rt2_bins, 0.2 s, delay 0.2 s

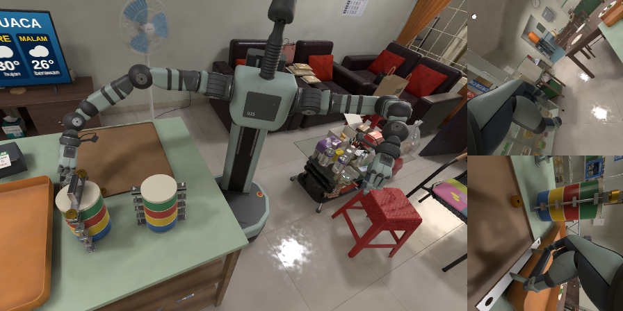R 470 -698 79, 25 -43 -87, 86 51 0, 46, tips 13 0 105, 13 80 107, 5 38 53, -8 35 47. L 542 300 316, 31 -15 -94, -85 39 -35, 25, tips 12 -13 104, 13 -65 105, 5 -36 62, -8 -34 55. Base. Camera 1028 -146 810, -74 6 -67, -6 99 15

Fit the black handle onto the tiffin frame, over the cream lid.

0 127 128 134 128 128 128 155 128 128 128 128 128 128 128 128 128 128 128 128 128 128 128 128 128 128 177 128 128 128 128 128 128 128 128 128 128 128 128 128 128 128
